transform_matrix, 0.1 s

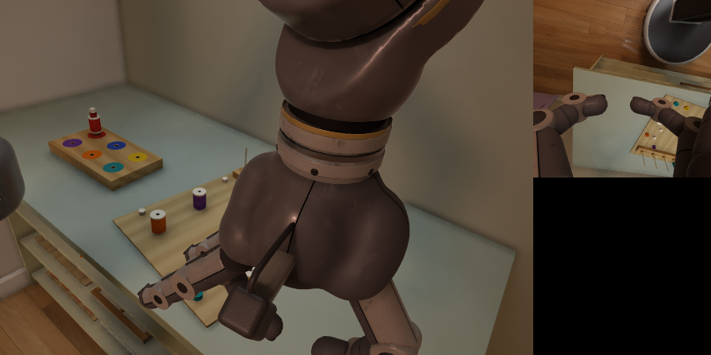R 133 -466 327, 0 0 -100, 0 100 0, 27, tips 0 -30 157, 30 121 160, 0 20 160, -30 121 160. Base. Camera -55 -521 606, 76 37 -53, 49 -87 8
matrix: -1.000 0.000 0.000 0.133 0.000 1.000 0.000 -0.466 0.000 0.000 -1.000 0.327; gripper: 0.027; thumb: 0.000 -0.030 0.157; index: 0.030 0.121 0.160; middle: 0.000 0.020 0.160; ring: -0.030 0.121 0.160
base: 0.000 0.000 0.000

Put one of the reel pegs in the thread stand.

matrix: -1.000 0.000 0.001 0.132 0.000 1.000 0.000 -0.466 -0.001 0.000 -1.000 0.328; gripper: 0.021; thumb: 0.000 -0.024 0.158; index: 0.030 0.125 0.157; ring: -0.030 0.125 0.157
